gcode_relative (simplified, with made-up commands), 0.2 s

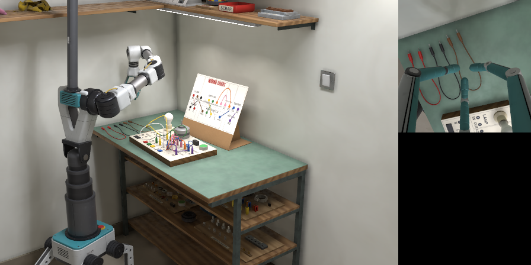R 623 138 1011, 7 9 -99, 43 -90 -5, 22, tips 0 -17 199, 16 8 199, -15 9 199. Base. Camera -1764 -2046 1935, 77 54 -34, 58 -82 0

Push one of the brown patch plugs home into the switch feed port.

G91 G1 X8.6 Y18.3 Z-13.2 A-1.3 B-1.9 C16.5 S21.8
